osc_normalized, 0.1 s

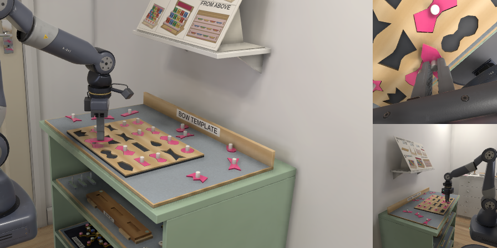R 399 14 63, 0 1 -100, -51 -86 -1, 11. Base. Camera -185 -1150 568, 58 74 -34, 80 -60 5

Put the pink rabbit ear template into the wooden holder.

[0.003, -0.060, -0.003, 0.002, 0.001, -0.121, 0.88, 0.000, 0.000, 0.000]
